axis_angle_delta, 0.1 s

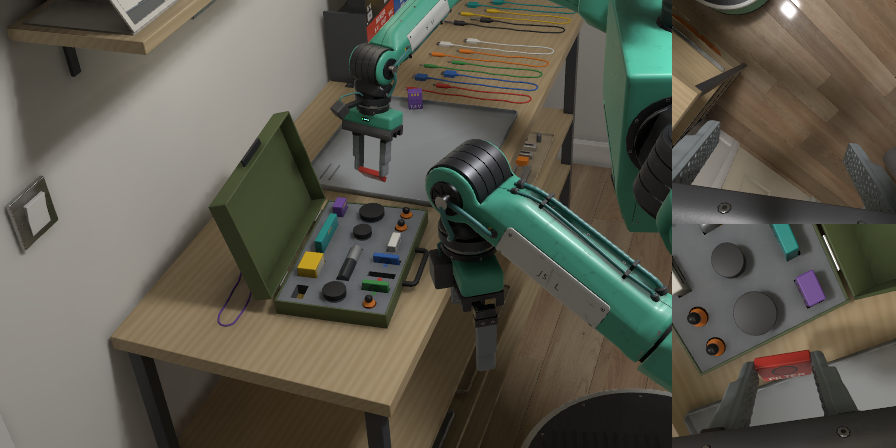R 572 -212 113, 8 16 -98, 90 -43 0, 47. L 342 490 343, -1 0 -100, -30 96 0, 110. Base. Camera 295 1333 1118, 19 -79 -59, -98 -16 -10

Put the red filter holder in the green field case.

right position: -1.4 6.2 -0.3; rotation: 0.87 -0.33 0.37 14.7; gripper: 3.7
left position: 0.0 0.0 0.0
base: 0.0 0.0 0.0
